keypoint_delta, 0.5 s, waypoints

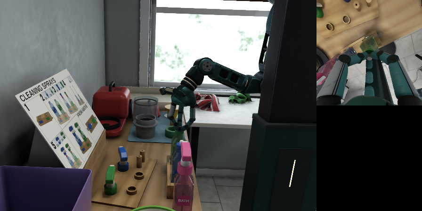R 96 397 1006, -7 100 0, 87 6 49, 9, tips 0 -12 151, 11 6 152, -11 7 152. Base. Camera 602, 1 30 95, 100 -3 0

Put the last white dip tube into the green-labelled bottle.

R500499500493500496506501503t500496501i503502500m497502500 B500500500
